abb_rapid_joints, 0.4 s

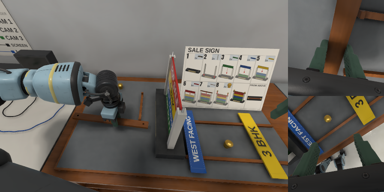R joints 121 60 -77 118 -88 100 -110, 463 -288 285, 16 -2 -99, -21 -98 -2, 62. L joints 108 47 -98 109 -100 79 -20, 470 219 71, 0 0 -100, 99 11 0, 29. Torso joints 412. Base. Head 15 46. Camera 189 21 559, 67 18 -72, 26 -97 0
T_ROB_R: MoveAbsJ [121.3,59.8,-76.8,117.6,-88.0,100.1,-110.3], vmax, fine, tool0;
T_ROB_R: g_MoveTo 62.0;
T_ROB_L: MoveAbsJ [107.7,46.9,-97.7,108.8,-100.1,78.5,-20.3], vmax, fine, tool0;
T_ROB_L: g_MoveTo 29.1;
Set_torso [412.2];
Set_base [0.0,0.0,0.0];
Set_head [15.0,46.0];

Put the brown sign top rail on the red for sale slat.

T_ROB_R: MoveAbsJ [111.5,54.4,-84.6,111.6,-96.3,91.3,-85.9], vmax, fine, tool0;
T_ROB_R: g_MoveTo 52.0;
T_ROB_L: MoveAbsJ [118.4,45.4,-93.6,110.2,-89.3,87.5,-38.5], vmax, fine, tool0;
T_ROB_L: g_MoveTo 0.0;
Set_base [0.0,-0.1,0.0];
